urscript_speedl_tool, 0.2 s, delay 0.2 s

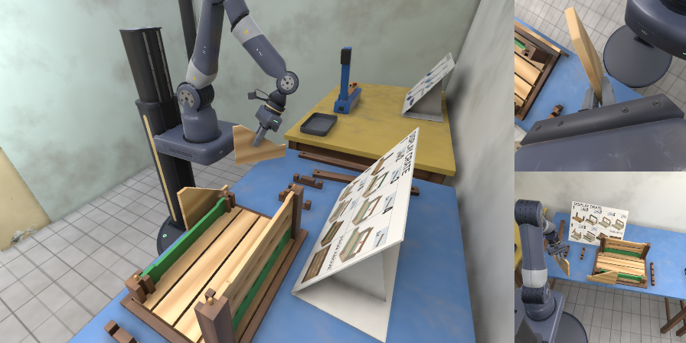R -19 400 782, -50 85 -16, -30 0 95, 9. Base. Camera 1293, -2 56 83, 100 3 0

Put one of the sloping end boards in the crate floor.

speedl(in_tool([0.038, -0.080, -0.063, -0.67, 0.01, 1.06]), a=5)
rq_move(254)
set_base([0.000, 0.000, 0.00])
